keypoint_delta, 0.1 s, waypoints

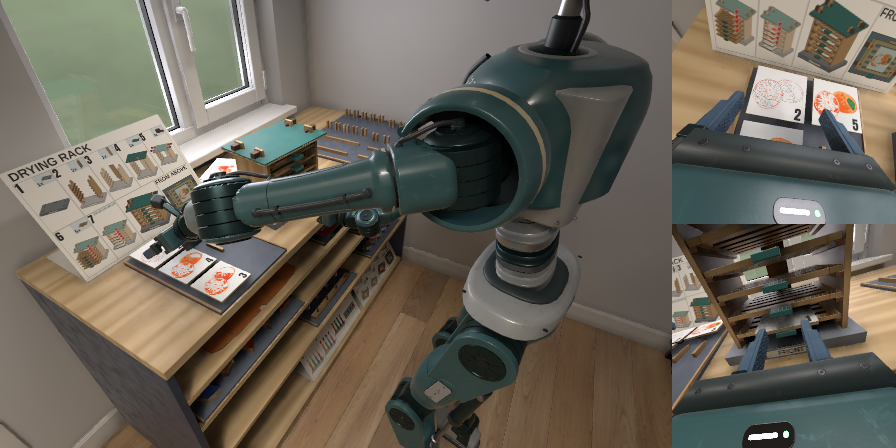R -89 590 919, -79 0 62, 62 1 79, 46. L -430 579 713, -68 61 40, 50 0 87, 106. Base. Camera 654, -1 60 80, 100 2 0

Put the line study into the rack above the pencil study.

R500501500500498500500498500 L495500499499499498501499497 B500500500
